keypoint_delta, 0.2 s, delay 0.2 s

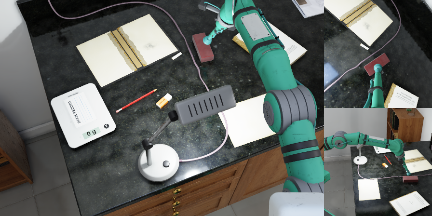R 147 1081 929, -20 91 35, 18 -32 93, 40. Camera 1157, -2 86 51, 100 2 0

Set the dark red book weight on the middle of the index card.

R492535513507488538493514463
